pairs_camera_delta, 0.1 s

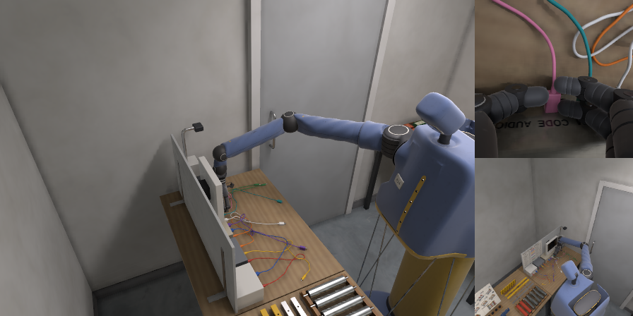R -93 303 1977, 1 93 36, 46 31 -83, 7, tips 0 -17 158, 15 9 160, -15 16 160. Base. Camera 1389, -3 -83 -56

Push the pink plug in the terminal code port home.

position x=-6 y=+2 z=-2 rotation rx=+0.0 ry=-0.1 rz=+0.0 grip=-7 thumb thumb_x=+0 thumb_y=+17 thumb_z=-9 index index_x=+0 index_y=-14 index_z=-8 middle middle_x=+0 middle_y=-15 middle_z=-7 | base forward=+0 left=+0 turn_left=+0.0
